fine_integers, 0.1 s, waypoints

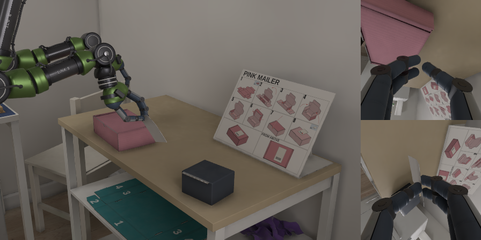R 373 -284 990, 68 -25 -69, 73 18 66, 0, tips 0 -5 144, 12 6 147, -12 7 146. L 508 100 966, 11 -50 -86, 97 26 -2, 3, tips 0 11 145, 12 -9 146, -12 -9 147. Base. Camera -299 -1475 1481, 53 77 -35, 82 -57 0
37252,-28357,99040,15976,17432,3879,0,0,-537,14393,1152,593,14653,-1152,678,14606,50826,10029,96552,16349,21395,-4738,262,0,1063,14545,1152,-895,14627,-1151,-924,14663,0,0,0

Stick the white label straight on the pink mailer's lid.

37434,-17541,99040,14471,14468,8365,48,0,796,13762,1152,-929,13915,-1151,-801,13899,50860,9906,96548,16314,21427,-4835,326,0,1090,14555,1151,-932,14641,-1152,-997,14655,17,-7,2
